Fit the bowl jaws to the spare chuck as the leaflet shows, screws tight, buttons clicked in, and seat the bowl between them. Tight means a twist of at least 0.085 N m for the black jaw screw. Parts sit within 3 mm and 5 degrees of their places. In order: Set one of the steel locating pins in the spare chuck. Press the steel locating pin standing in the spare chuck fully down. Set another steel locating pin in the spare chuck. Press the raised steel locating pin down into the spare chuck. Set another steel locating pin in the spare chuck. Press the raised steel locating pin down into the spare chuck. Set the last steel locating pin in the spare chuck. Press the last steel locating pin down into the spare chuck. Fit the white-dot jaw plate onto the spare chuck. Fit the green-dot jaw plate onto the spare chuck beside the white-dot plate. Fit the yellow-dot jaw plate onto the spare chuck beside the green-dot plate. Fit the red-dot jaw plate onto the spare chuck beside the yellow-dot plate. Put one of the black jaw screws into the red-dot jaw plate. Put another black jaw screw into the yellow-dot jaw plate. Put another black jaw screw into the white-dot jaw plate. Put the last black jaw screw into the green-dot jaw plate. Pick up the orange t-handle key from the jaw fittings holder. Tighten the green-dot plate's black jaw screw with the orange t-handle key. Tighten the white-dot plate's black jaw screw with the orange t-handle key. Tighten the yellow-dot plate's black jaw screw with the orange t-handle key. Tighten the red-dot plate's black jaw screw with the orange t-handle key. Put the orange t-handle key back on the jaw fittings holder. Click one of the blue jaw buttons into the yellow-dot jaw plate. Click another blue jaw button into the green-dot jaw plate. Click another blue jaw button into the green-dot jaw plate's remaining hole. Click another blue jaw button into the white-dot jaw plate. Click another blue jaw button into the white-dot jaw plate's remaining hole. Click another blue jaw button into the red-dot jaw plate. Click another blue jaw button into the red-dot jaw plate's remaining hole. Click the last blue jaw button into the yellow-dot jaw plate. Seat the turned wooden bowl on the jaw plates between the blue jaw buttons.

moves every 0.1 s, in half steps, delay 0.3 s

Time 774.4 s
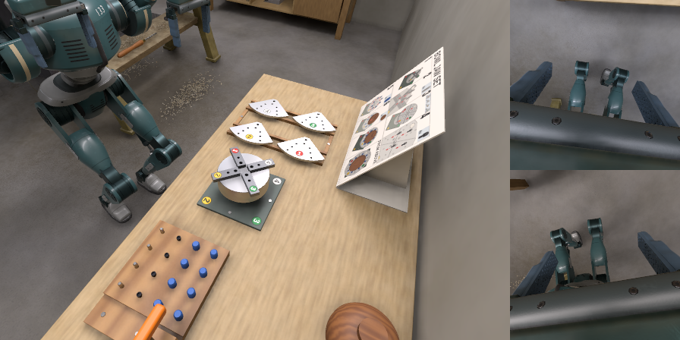C548 R399583407501600500444500417110e327546390 L460593456500600500443500418110e448550530

hold
B502499501
B508496502
B517491504
B526487507
B535483510
B542479512
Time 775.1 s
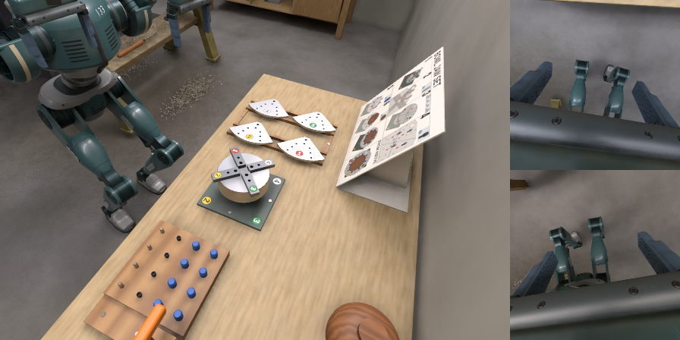C548 R400583406501600500444500417110e328546389 L461593455500600499444499417110e449550529

B548476513
B554473514
B559471515
B562470517
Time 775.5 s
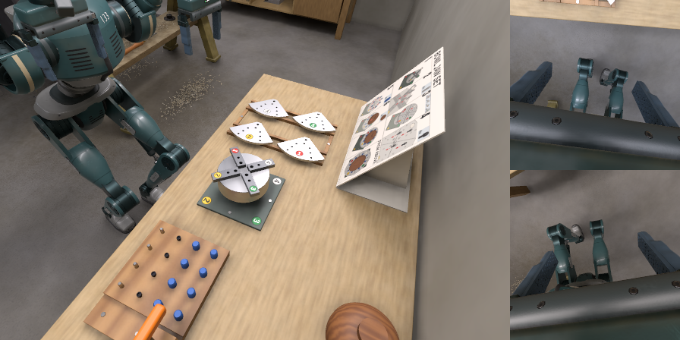C548 R411583392501600500446500416110e338546375 L471593444500600500446499416110e455550518

B563469518
B564468518
B564468517
B563469517
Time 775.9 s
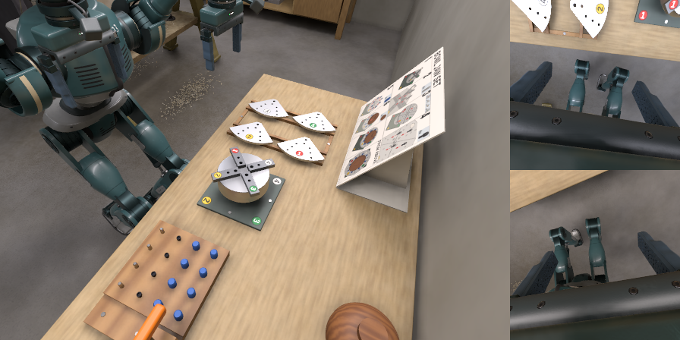C548 R430583371501600500450500413110e357546352 L487593425500600500450500413110e467550500

B560471516
B556473515
B551475514
B545478512
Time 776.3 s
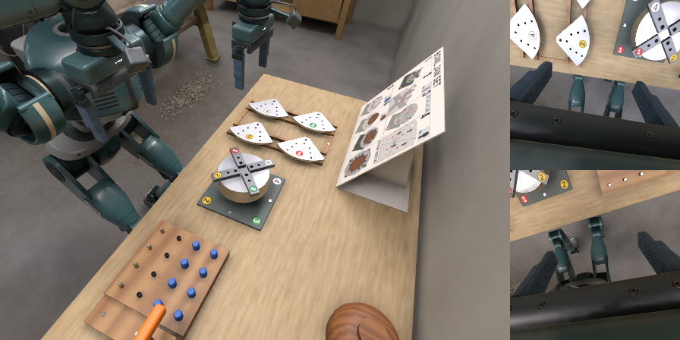C548 R451583350501600500455500411110e379546326 L505593406500600500455500411110e482550480

B538481510
B530485508
B521489506
B512493504
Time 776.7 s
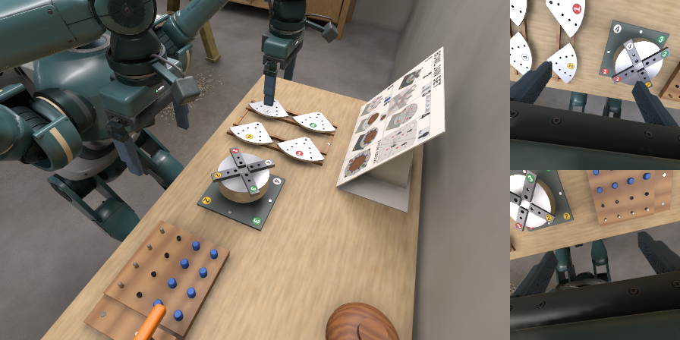C548 R468583334501600500458500409110e398546307 L520593393500600500458500409110e494550464

hold
hold
hold
hold
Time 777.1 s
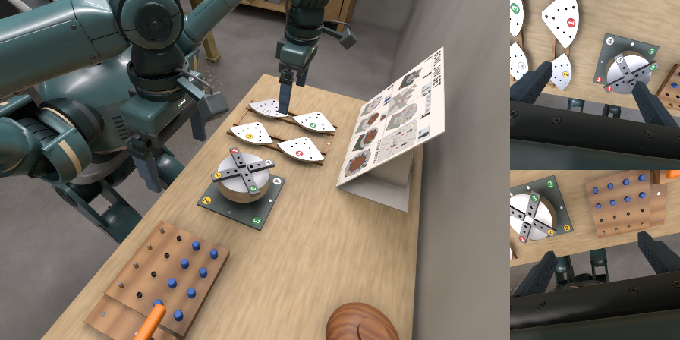C548 R474583328501600500460500408110e406546298 L526593387500600500459500409110e500550457

hold
R492522502500500500460 L499514516
R485546505500500500460 L498530537
R477574507500500500460 L497548564
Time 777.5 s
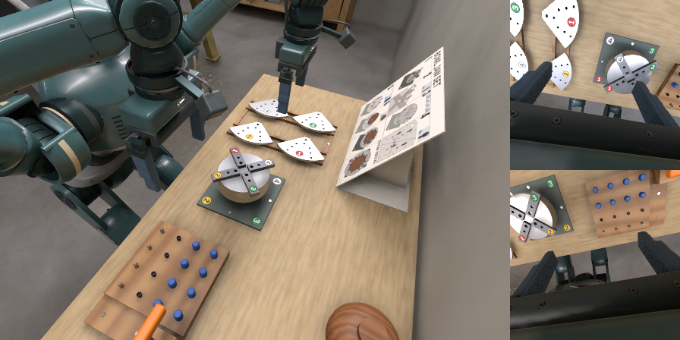C548 R474583328501600500460500408110e406546298 L525593388500600500459500409110e500550457

R469590509500500500460e486540462 L497560582
R463600510500500500460 L495566593
R461600510500500500460 L493564593e491534594
R459600511500500500460 L494562595e487538593
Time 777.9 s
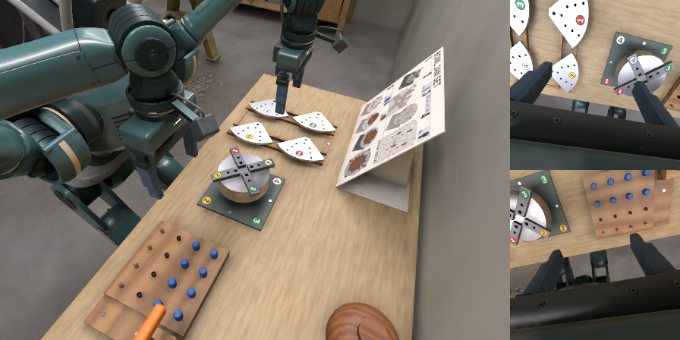C548 R470594329501600500460500408086e405549295 L525600397500600500459500409110e501552465

R457600511500500500460 L494560597e483544592
R460600513500500502462 L494560597
R463600510 L494558597502498500500
R471596508e511548473 L495558599
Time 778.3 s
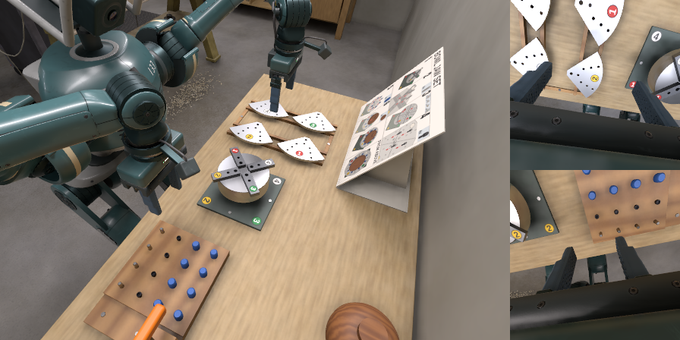C548 R462615331501600500460500408050e401558287 L523614417500600499459499409110e500560486

R478588505 L495558599e465586585
R490562502 L494558597
R498536500 L494560595
R500514500 L494562579
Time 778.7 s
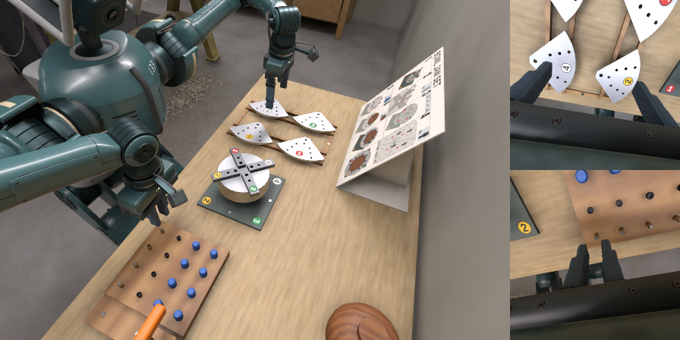C548 R455636333500600500460500408016e401566282 L522626437500600500460500408110e495573505

L496560560
R500500500 L499546533
L501528512
L500512500
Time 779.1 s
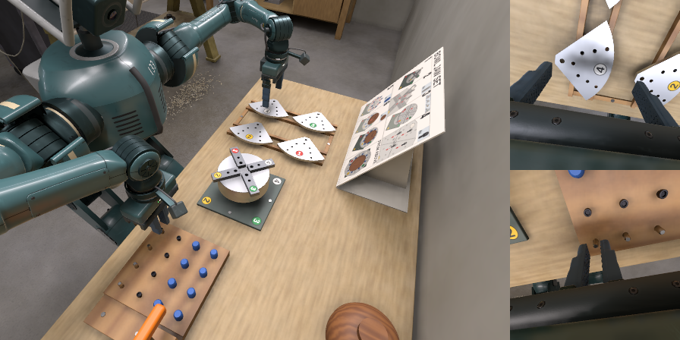C548 R454643333500600500460500408016e403570280 L521639455500600500460500408110e485592519

hold
hold
hold
R498508500
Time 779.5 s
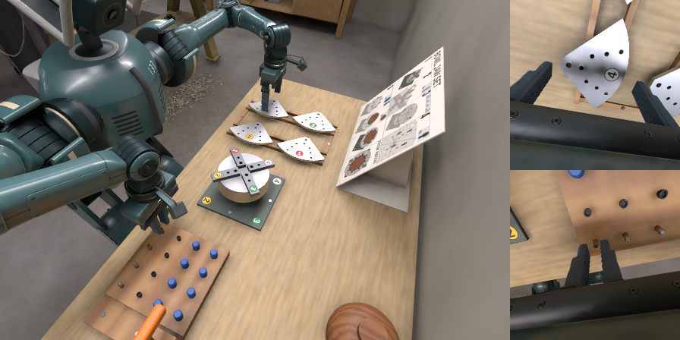C548 R454643333500600500460500408016e403570280 L520644458500600500460500408110e482597522

R496518501e505516493
R496522501e506522491
R498520498500500498500e505522493
R500512500e503512495
R500506500
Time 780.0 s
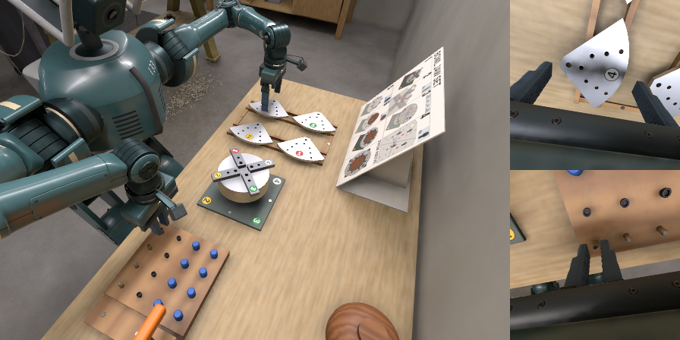C548 R454645333500600500460500408016e404571280 L520644458500600500460500408110e482597522

hold
hold
R500500500500500500483
hold
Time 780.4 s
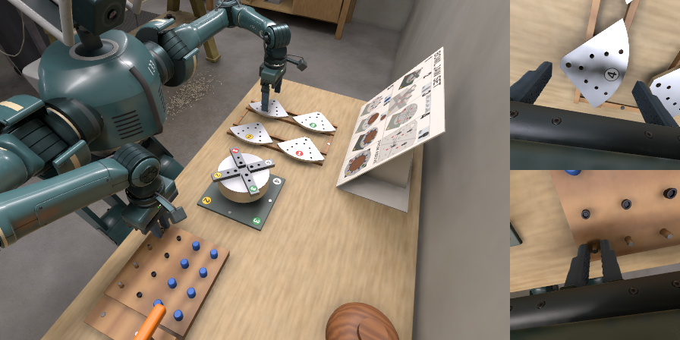C548 R454648333501600500460500409016e404574279 L520644458500600500460500408110e482597522

hold
hold
R500496500
R500482500
R502464502
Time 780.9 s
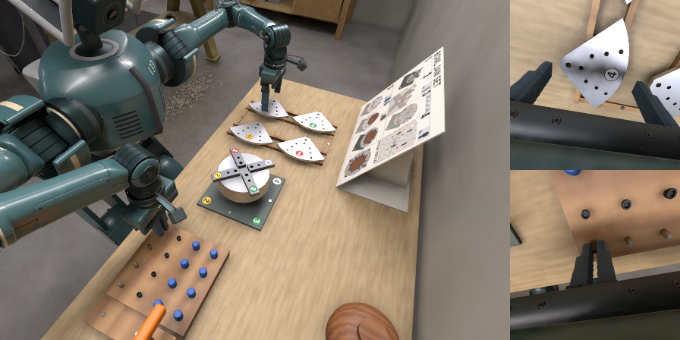C548 R454648333501600500460500409007e404574279 L520644458500600500460500408110e482597522

R515452511
R528446525
R548446541
R561448555e574444548
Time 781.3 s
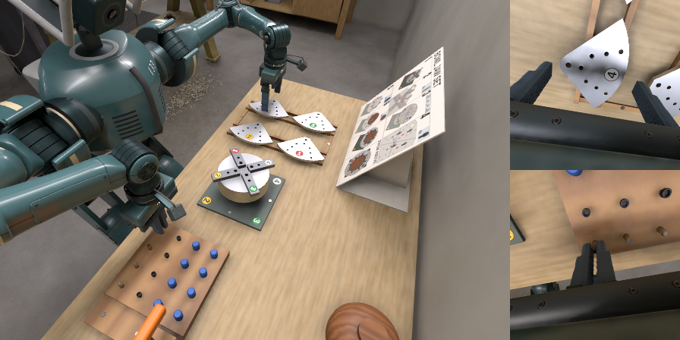C548 R454644333501600500460500408006e403573279 L520644458500600500460500408110e482597522

R568454561e580446557
R571458563500500500500
R573462564
R573464564
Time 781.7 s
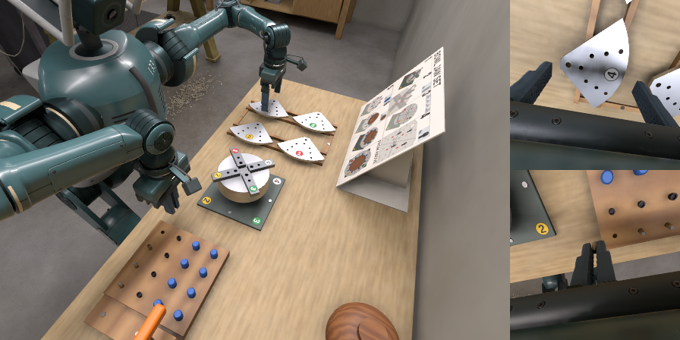C548 R463633341501600500460500408006e414564285 L520644458500600500460500408110e482597522

R573466564e567478565
R573468564e564480568
R575474566e564488570
R571482563e561498567
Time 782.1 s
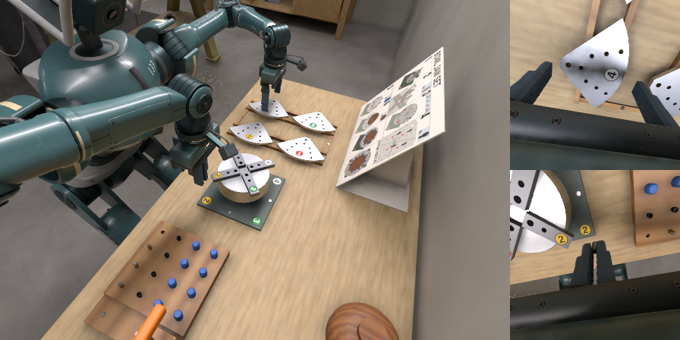C548 R477625355500600499460500408006e430557298 L520644458500600500460500408110e482597522

R555498548e548506553
R535512531
R517522515
R507522505
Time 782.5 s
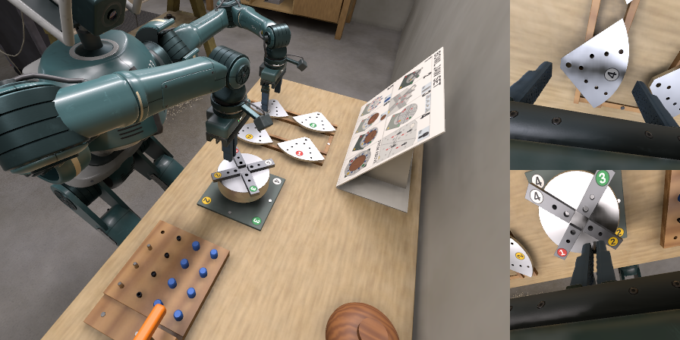C548 R493619368500600500460500408006e443554312 L520644458500600500460500408110e482597522

R500514500
hold
hold
hold
